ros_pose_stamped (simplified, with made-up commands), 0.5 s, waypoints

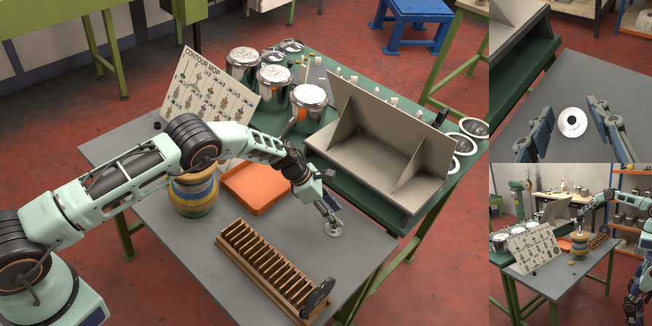R 738 -311 88, 31 -58 -76, -85 -53 5, 52. Base. Camera -34 -514 1046, 57 40 -71, 61 -79 4
pose: {position: {x: 0.7379, y: -0.3109, z: 0.0883}, orientation: {x: 0.824, y: -0.446, z: 0.293, w: 0.191}}
gripper: {position: 0.0523}
base: {forward: 0.0000, left: 0.0000, turn_left: 0.000}

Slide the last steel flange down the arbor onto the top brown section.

pose: {position: {x: 0.7451, y: -0.3126, z: 0.0343}, orientation: {x: 0.819, y: -0.463, z: 0.294, w: 0.169}}
base: {forward: 0.0001, left: 0.0001, turn_left: 0.000}
